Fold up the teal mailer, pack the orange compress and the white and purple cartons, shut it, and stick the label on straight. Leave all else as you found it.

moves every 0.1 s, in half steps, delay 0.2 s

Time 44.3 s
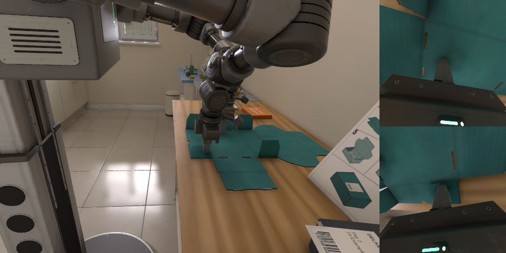C522 R519588410498597525510525404000e542494341 L539590450500600500510500401000e510486490

R512430447473500497500
R535444430473500497500
R557460419476500500500
R563488411484500500500
R556512409
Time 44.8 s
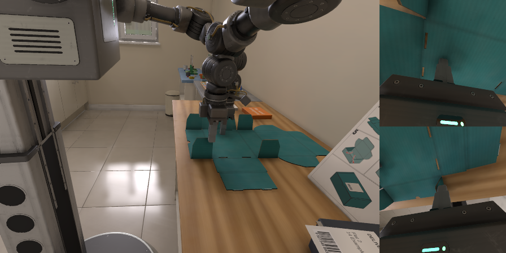C522 R523573397500600505510505401000e544477344 L539590450500600500510500401000e510486490

R553528406e510506411
R550532408e505508411
R550532408e500512412
R549536410e496514413
R553550427
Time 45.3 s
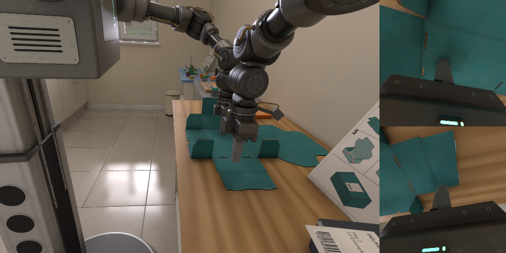C522 R538577372500600500511500401000e546475324 L539590450500600500510500401000e510486490

R556558449
R536540474
R515514492
hold
hold
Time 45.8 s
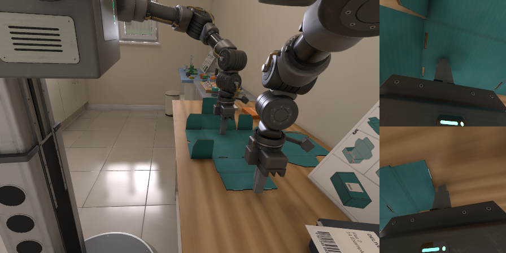C522 R549587358500600500511500401000e545481309 L539590450500600500510500401000e510486490

hold
hold
R501502502
R500502503
hold
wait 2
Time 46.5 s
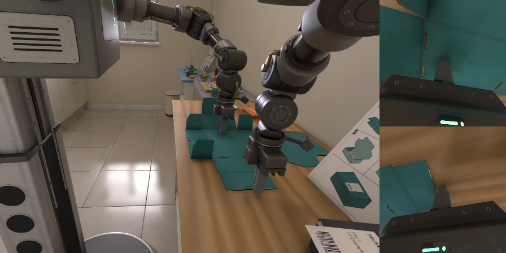C522 R548587358500600500510500401000e545482309 L539590450500600500510500401000e510486490

R500512506 L500516500
R498524510 L500516503
R498524510
R501516510500502500500
R502510511
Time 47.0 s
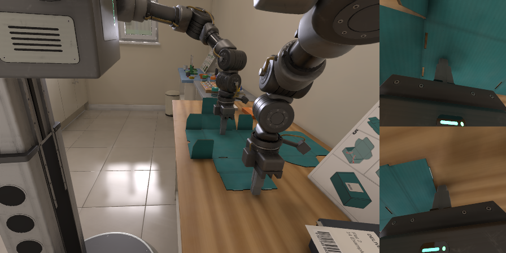C522 R548590359500600500510500401000e545483310 L539590450500600500510500401000e510486490

R500506516
R501506520
R500506521
R500504516
R501502513
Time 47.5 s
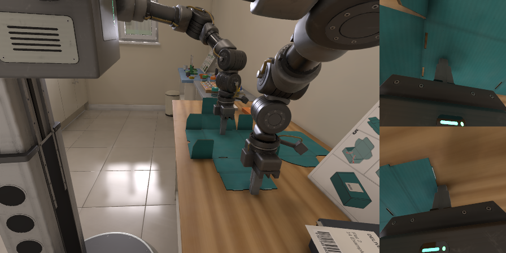C522 R548591361500600500510500400000e545485313 L539590450500600500510500401000e510486490

R501498513
R501492513
R501486513
R501480513
R502474514
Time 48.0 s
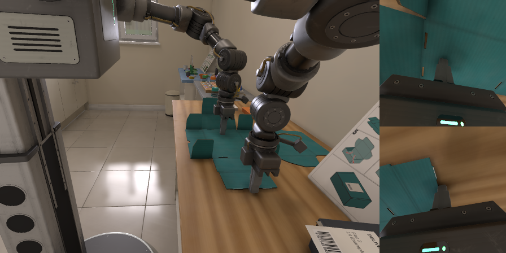C522 R547590362500600499510499400000e546484314 L539590450500600500510500401000e510486490

R502470517
R501468523
R500466527
R499466533
R498470537
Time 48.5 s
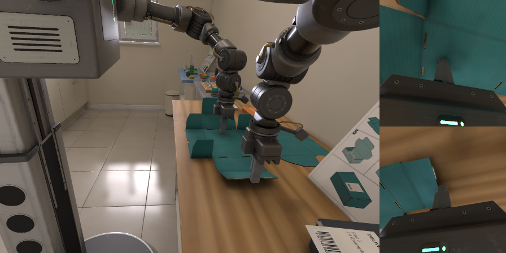C522 R547583364500600499510499400000e546480314 L539590450500600500510500401000e510486490

R499474541e502478527
R497478545
R498490547506498500500
R498502547510500502500
R499510541513500502500
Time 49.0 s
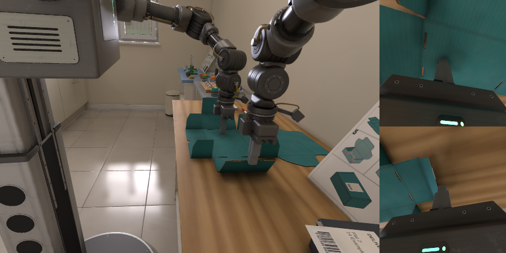C522 R546575373500600500510500400000e547474320 L539590450500600500510500401000e510486490

R500510540514500501500
R499490538514500501500
R499466538514500501500
R498452552517500501500
R495450571518500503500
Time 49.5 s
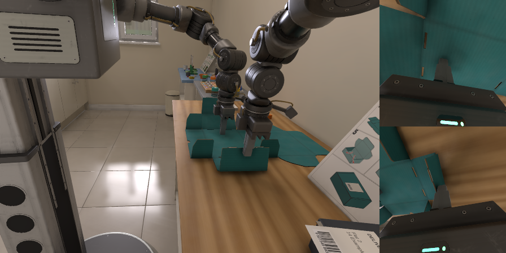C522 R545572384499599512510512401000e547475321 L539590450500600500510500401000e510486490

R494466590518500503500
R493490604520500501500e499508551
R494520609520500501500
R495538600518500503500
R497532561
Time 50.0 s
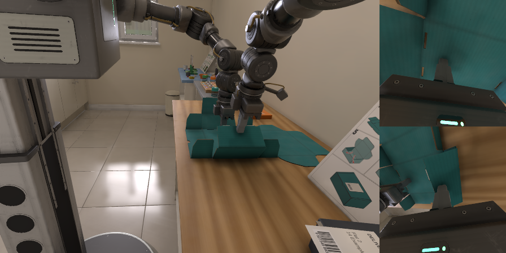C522 R543565405498596528510528404000e546474328 L539590450500600500510500401000e510486490

R502512517
R505480475492500499500
R506454449482500497500
R508434445477500498500
R508428451476500500500
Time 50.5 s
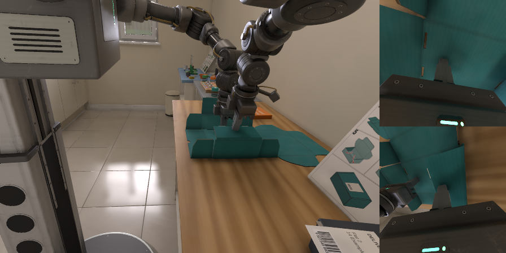C522 R542567412497595530509530405000e545478335 L539590450500600500510500401000e510486490

R506438468477500498500
R504456480480500499500
R503476492487500501500
R503494497494500500500
hold
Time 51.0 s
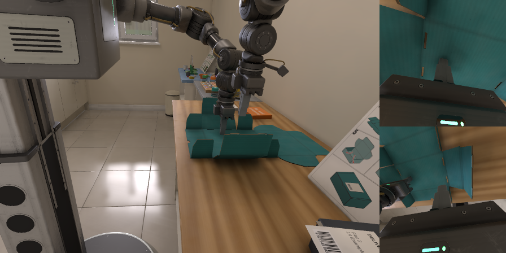C522 R543551402499599511510511401000e544461338 L539590450500600500510500401000e510486490

hold
hold
hold
R477508501497500500510 L502494493500476500510
R452516500494500500512 L502474485498450501519
R436518500493500501500e495502525 L504472480497434503500
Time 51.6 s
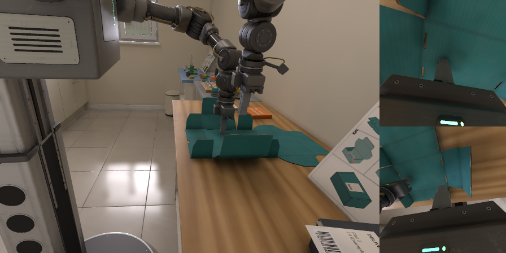C522 R543551402500599510510510401000e544461339 L539590450500600500512500401000e510486490

R434516497493500501505 L501484480494428502529e500504500
R434514497494500500500 L499496477494428502500
R436518497493500498506 L502500475495428504511
R441522499492500499500 L503504476494430505500
R444528496493500501504 L503502476493428504510
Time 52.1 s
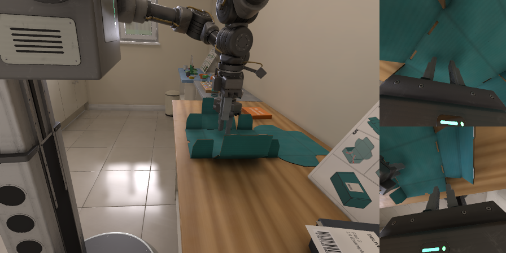C522 R526555402500600505510504401023e543463346 L540586444499600496568498426037e510488490

R451536495 L502502477494428502500
R461544494497500500503 L502502475495428504511
R475550493 L503502473494430505500
R482550492 L503502476493432504500
R490532495 L501502486496456501500e499510498
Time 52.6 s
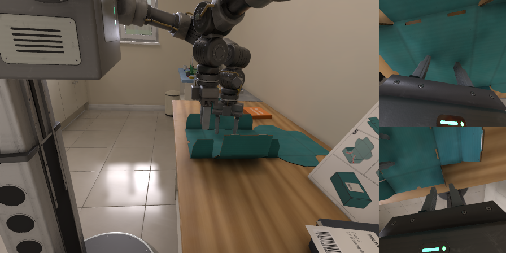C522 R514563401500600500510500400030e541469353 L540586439500600491597498477063e508493490

hold
R500500500
hold
hold
hold
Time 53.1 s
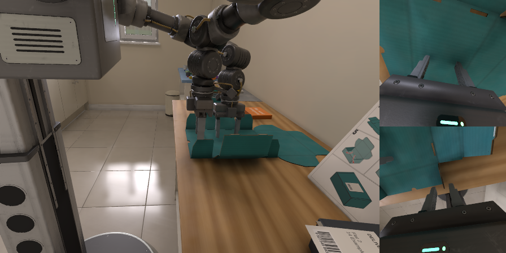C522 R512570400500600500510500400030e541475354 L541587435502599488600499510062e508496490

R499500498
hold
hold
hold
R497520500500500500497 L498516501
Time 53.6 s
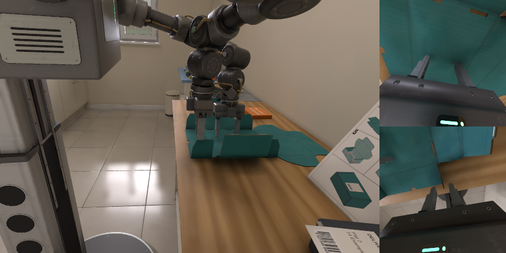C522 R512570399500600500510500400030e541475354 L541587435502599488600499510062e508496490

R496540501 L497528500
R498546504 L497530500
R501538507500500500495 L500520500
R500524506 L500520500500500500500
R501508504501500502496
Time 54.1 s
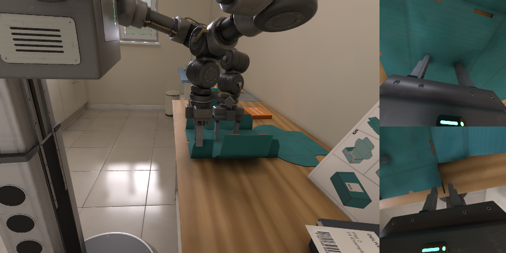C522 R511578400500600499510499400022e540480355 L540590435501599488600500510062e507498490

hold
R503500500500500500495
hold
R503500500500500500496
hold
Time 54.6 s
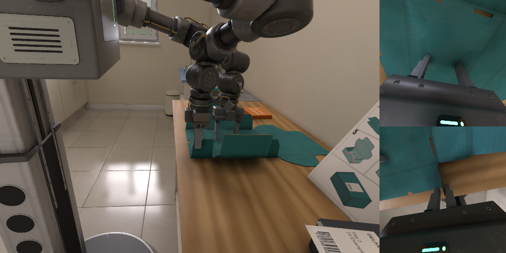C522 R511579400500600500510500400013e540483355 L540590435501599488600500510062e508498489

R504500502500500500497
hold
R504500502500500500497
R511494504 L500520500
R520488504
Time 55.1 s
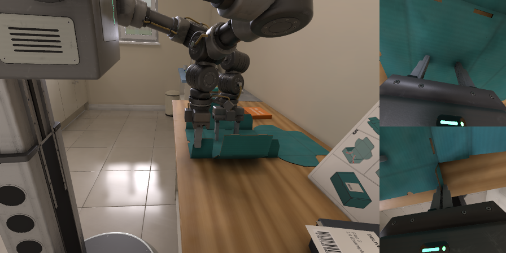C522 R511579400500600500510500400003e540483355 L540590435501599488600500510062e508498489

R534480505502500499504
R545476509
R555476511502502496504e505468493
R562482510
R566490512503504495500
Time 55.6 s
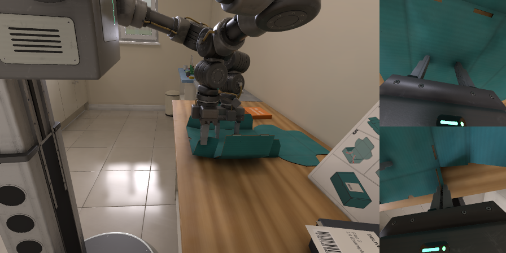C522 R518576401497600499511499401003e541478353 L541590435501599488599500510061e508498489

R569500512503504495504
R570514510
R565524510
R553530506
R545534506
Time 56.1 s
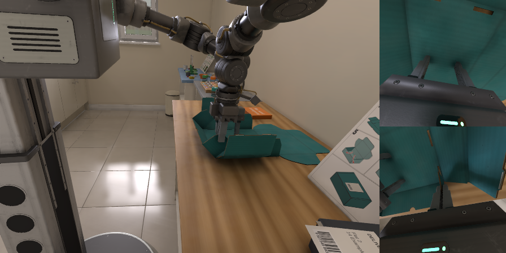C522 R531575402497600499511500401003e542476351 L541590436502599488600500510061e508498489

R535536507
R525532505 L493514498
R514526504499502496500 L493482498
L492446497498500501503
L496416498499500498500
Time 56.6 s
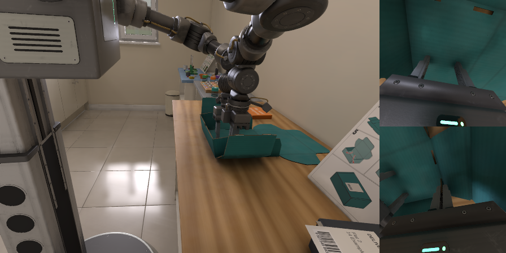C522 R540580403498600500511501401003e542480351 L541590436501599488600500510062e508498489

L489412496e508434515
L469424495e503432519
L445446495e496448522
L427472495e495460518
L421492495e493476517
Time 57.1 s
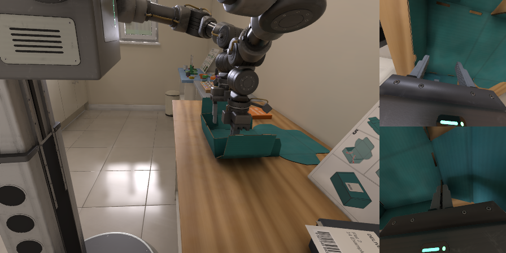C522 R540581403500600500510500401002e541480351 L535570434502599488600499510064e508485493

L448500498
L480502499
hold
hold
L500502500
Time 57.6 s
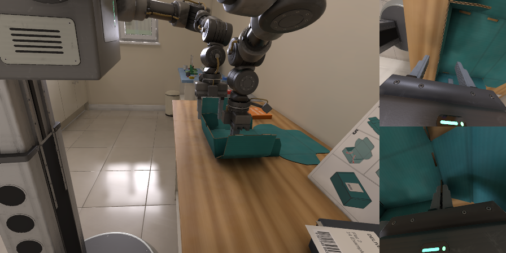C522 R540581404500600500510500401002e541480351 L522568433502599488600500510064e507479497

hold
L498502501
hold
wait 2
R497510500500502500490 L508538501500496500500
L516574500500494500497
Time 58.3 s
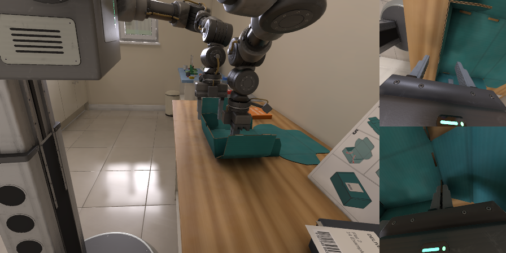C522 R540581404500600500510500401002e541480351 L522568433501599488600500509064e507480497

L511594501
L504590502500498500500
L500570500
R497508503500500497500 L500542500
L500522500
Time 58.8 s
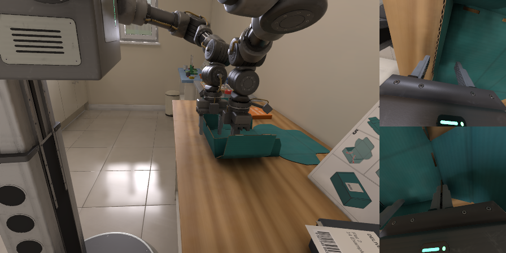C522 R540581403499600500510500400002e542481351 L524587433501599488599501513061e506495494

R498510501499500498512 L498518501
R498510501 L498520501
hold
hold
L500518500498500504487
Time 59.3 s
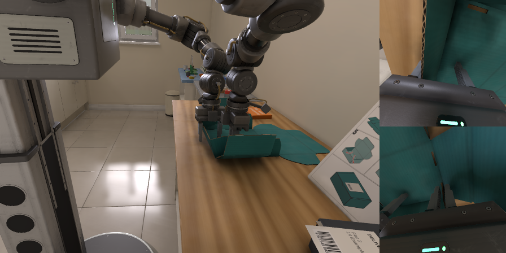C522 R539582404500600500510500401014e541481352 L524590433504599488599498513062e505496494

R503498500 L504518502
R503488500 L508518503498500507478e503502492
R501470502501502502503 L507518502
R501456502 L501518502
R501468502500500500500
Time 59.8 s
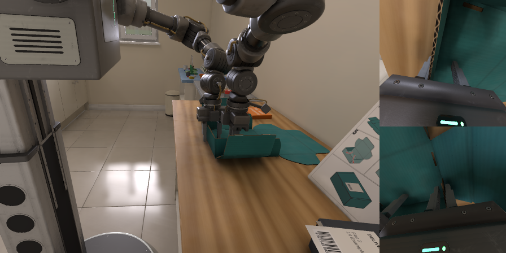C522 R540581404500600500510500401014e541480351 L527590433505599488599496513039e506496494

R504490502
L501518502
hold
hold
hold
